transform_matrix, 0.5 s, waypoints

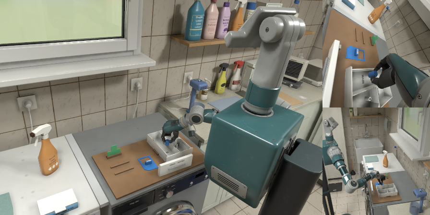R 506 -243 115, 19 -11 -98, 76 64 8, 7, tips 15 31 124, 16 62 126, 7 45 63, -10 42 56, -22 41 51. Camera -130 594 896, 56 -67 -49, -73 -68 9
matrix: -0.619 0.762 0.193 0.506 0.758 0.643 -0.108 -0.243 -0.207 0.079 -0.975 0.115; gripper: 0.007; thumb: 0.015 0.031 0.124; index: 0.016 0.062 0.126; middle: 0.007 0.045 0.063; ring: -0.010 0.042 0.056; little: -0.022 0.041 0.051

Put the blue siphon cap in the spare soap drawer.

matrix: -0.617 0.761 0.198 0.504 0.758 0.643 -0.111 -0.330 -0.212 0.081 -0.974 0.092; gripper: 0.000; thumb: 0.016 0.042 0.121; index: 0.017 0.051 0.122; little: -0.021 0.041 0.051
